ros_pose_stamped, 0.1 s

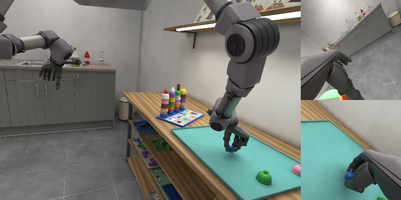R 83 -526 821, 0 0 -100, 36 -93 0, 21, tips 15 27 124, 22 63 125, 5 63 125, -11 41 61, -27 39 55. L 312 334 1008, 9 21 -97, -76 -61 -21, 96, tips 15 12 123, 26 -105 124, 5 -106 125, -16 -106 122, -40 -102 103. Base. Camera -623 -117 1211, 96 -5 -27, -3 -100 8
right_pose: {position: {x: 0.0832, y: -0.5257, z: 0.8207}, orientation: {x: -0.984, y: -0.181, z: -0.002, w: 0.001}}
right_gripper: {position: 0.0208}
right_thumb: {thumb_x: 0.0151, thumb_y: 0.0273, thumb_z: 0.1239}
right_index: {index_x: 0.0219, index_y: 0.0632, index_z: 0.1252}
right_middle: {middle_x: 0.0050, middle_y: 0.0630, middle_z: 0.1255}
right_ring: {ring_x: -0.0115, ring_y: 0.0410, ring_z: 0.0611}
right_little: {little_x: -0.0274, little_y: 0.0388, little_z: 0.0552}
left_pose: {position: {x: 0.3119, y: 0.3335, z: 1.0077}, orientation: {x: -0.898, y: 0.423, z: 0.005, w: 0.117}}
left_gripper: {position: 0.0960}
left_thumb: {thumb_x: 0.0150, thumb_y: 0.0120, thumb_z: 0.1231}
left_index: {index_x: 0.0259, index_y: -0.1054, index_z: 0.1244}
left_middle: {middle_x: 0.0050, middle_y: -0.1062, middle_z: 0.1253}
left_ring: {ring_x: -0.0161, ring_y: -0.1063, ring_z: 0.1217}
left_little: {little_x: -0.0397, little_y: -0.1020, little_z: 0.1032}
base: {forward: 0.0000, left: 0.0000, turn_left: 0.000}

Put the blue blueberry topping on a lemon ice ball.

right_pose: {position: {x: 0.1220, y: -0.5188, z: 0.8457}, orientation: {x: -0.978, y: -0.206, z: -0.002, w: 0.001}}
right_gripper: {position: 0.0061}
right_thumb: {thumb_x: 0.0158, thumb_y: 0.0320, thumb_z: 0.1229}
right_index: {index_x: 0.0220, index_y: 0.0618, index_z: 0.1249}
right_middle: {middle_x: 0.0050, middle_y: 0.0599, middle_z: 0.1242}
right_ring: {ring_x: -0.0114, ring_y: 0.0411, ring_z: 0.0611}
right_little: {little_x: -0.0271, little_y: 0.0389, little_z: 0.0551}
left_pose: {position: {x: 0.3119, y: 0.3333, z: 1.0080}, orientation: {x: -0.898, y: 0.423, z: 0.005, w: 0.117}}
base: {forward: -0.0001, left: 0.0001, turn_left: 0.000}
